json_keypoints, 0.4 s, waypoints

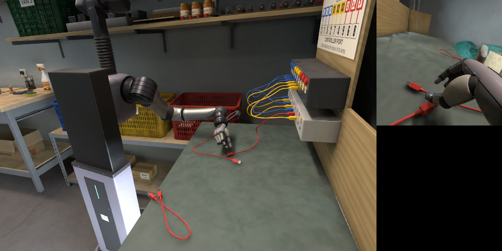R 172 -502 56, -37 -57 -73, -93 22 30, 11, tips 12 23 105, 13 56 105, 5 37 62, -9 34 55. Base. Camera -647 -759 521, 81 45 -39, 45 -89 -7
{"arm": {"points": [215.8, -433.1, 143.7, 186.1, -505.2, 51.2, 157.2, -498.4, 60.3], "thumb": [12.1, 22.7, 104.5], "index": [12.7, 55.8, 104.8], "middle": [5.1, 37.0, 61.8], "ring": [-8.6, 33.5, 55.1]}, "base": [0.0, 0.0, 0.000]}

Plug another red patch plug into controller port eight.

{"arm": {"points": [210.7, -438.0, 138.4, 183.1, -510.5, 45.2, 150.1, -502.8, 55.7], "thumb": [13.1, 19.7, 104.5], "index": [12.7, 58.8, 105.9], "middle": [5.1, 37.1, 62.0], "ring": [-8.6, 34.0, 54.9]}}
